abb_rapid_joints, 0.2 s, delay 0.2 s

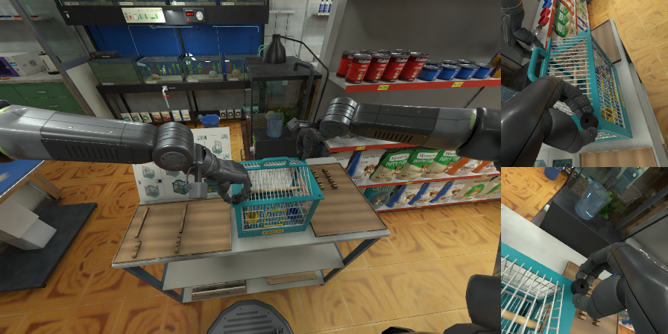R joints 111 51 -113 104 69 -60 63, 532 -240 244, 0 0 -100, 100 -4 0, 18, tips 14 31 125, 24 64 125, 6 63 125, -10 42 56, -22 41 51. L joints 117 34 -115 120 97 -35 13, 360 8 245, 0 1 -100, -32 95 1, 18, tips 15 -29 124, 24 -63 126, 6 -62 126, -10 -43 56, -22 -42 51. Torso joints 380. Base. Head -5 43. Camera 74 -9 627, 73 -6 -68, -9 -100 0
T_ROB_R: MoveAbsJ [111.5,50.8,-113.1,104.3,68.6,-60.5,63.2], vmax, fine, tool0;
T_ROB_R: g_MoveTo 18.0;
T_ROB_R: Set_thumb [14.4,30.5,124.6];
T_ROB_R: Set_index [24.0,63.7,125.2];
T_ROB_R: Set_middle [5.7,63.4,124.8];
T_ROB_R: Set_ring [-10.3,42.3,56.1];
T_ROB_R: Set_little [-21.9,41.4,51.0];
T_ROB_L: MoveAbsJ [117.1,34.1,-115.1,120.4,97.3,-35.3,12.6], vmax, fine, tool0;
T_ROB_L: g_MoveTo 18.3;
T_ROB_L: Set_thumb [15.3,-29.2,124.5];
T_ROB_L: Set_index [24.0,-63.0,125.6];
T_ROB_L: Set_middle [6.0,-62.0,125.5];
T_ROB_L: Set_ring [-10.0,-42.8,55.8];
T_ROB_L: Set_little [-21.9,-41.8,51.0];
Set_torso [380.0];
Set_base [0.0,0.0,0.0];
Set_head [-4.9,43.0];

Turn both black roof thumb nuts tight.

T_ROB_R: MoveAbsJ [109.8,40.1,-111.7,100.1,66.6,-84.1,99.7], vmax, fine, tool0;
T_ROB_R: g_MoveTo 3.1;
T_ROB_R: Set_thumb [18.1,43.2,121.4];
T_ROB_R: Set_index [23.2,57.8,124.1];
T_ROB_R: Set_middle [6.4,59.3,123.6];
T_ROB_R: Set_ring [-10.6,42.6,55.8];
T_ROB_R: Set_little [-21.5,41.4,50.9];
T_ROB_L: MoveAbsJ [94.7,33.1,-90.6,105.1,118.0,-61.8,-42.1], vmax, fine, tool0;
T_ROB_L: g_MoveTo 3.2;
T_ROB_L: Set_thumb [14.3,-40.4,121.4];
T_ROB_L: Set_index [22.7,-58.5,123.9];
T_ROB_L: Set_middle [6.0,-58.4,124.3];
T_ROB_L: Set_ring [-10.2,-43.6,55.6];
T_ROB_L: Set_little [-21.3,-41.3,51.2];
Set_head [-4.9,42.9];
